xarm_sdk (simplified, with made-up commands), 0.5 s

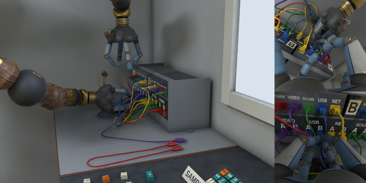R 643 463 867, 94 31 -11, 17 -74 -65, 0, tips 0 -8 177, 9 1 177, 0 11 178, -12 -2 178. L 604 446 1020, 0 0 -100, -97 -25 0, 27, tips 0 24 163, 146 0 158, 0 -23 162, -146 0 158. Base. Camera 727 -831 1209, -5 97 -23, 100 5 -3
right.set_servo_cartesian([642.7, 463.1, 867.0, -100.0, -48.8, -64.0])
right.set_gripper_position(0)
right.move_thumb(0.0, -8.3, 177.5)
right.move_index(8.8, 0.7, 177.3)
right.move_middle(0.5, 10.8, 178.2)
right.move_ring(-11.9, -2.2, 177.9)
left.set_servo_cartesian([603.6, 445.8, 1019.6, -179.9, -0.1, -75.3])
left.set_gripper_position(119)
left.move_thumb(0.0, 23.9, 162.7)
left.move_index(145.8, -0.2, 157.6)
left.move_middle(0.2, -23.2, 162.4)
left.move_ring(-145.8, -0.4, 157.7)
base.move(0.0, 0.0, 0.0)

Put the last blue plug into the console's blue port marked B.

right.set_servo_cartesian([661.4, 464.6, 867.8, -99.6, -48.0, -64.4])
right.move_thumb(0.0, 9.0, 166.0)
right.move_index(-16.9, 0.4, 158.5)
right.move_middle(-0.3, -16.5, 158.9)
right.move_ring(15.8, -0.4, 159.1)
left.set_servo_cartesian([604.4, 445.9, 1019.1, -180.0, -0.1, -75.3])
left.set_gripper_position(121)
left.move_thumb(0.0, 24.2, 162.6)
left.move_index(145.9, -0.2, 157.5)
left.move_middle(0.2, -23.3, 162.4)
left.move_ring(-146.0, -0.4, 158.1)
base.move(0.1, -0.1, 0.0)
